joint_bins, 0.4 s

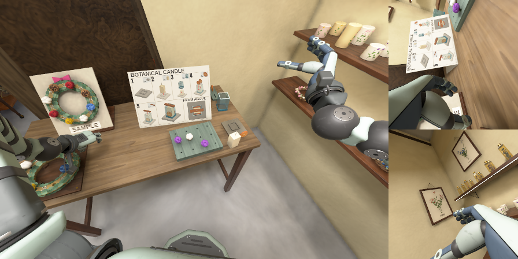R joints 143 64 44 130 -7 58 -6, 554 -206 498, 80 60 0, 55 -74 39, 81, tips 13 -10 103, 18 89 104, 3 90 105, -11 90 102. L joints 139 29 -46 114 -43 16 -88, 435 487 132, 23 44 -87, -86 50 2, 50, tips 12 -8 104, 20 -70 105, 5 -71 105, -8 -34 55. Torso joints 766. Base. Camera 130 9 674, 63 7 -77, 11 -99 0

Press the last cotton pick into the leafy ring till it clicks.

128 128 128 128 128 128 128 255 128 128 128 128 128 128 128 128 128 128 128 128 119 90 172 138 152 148 156 157 128 128 128 128 128 128 128 128 128 128 128 128 128 128 128 128
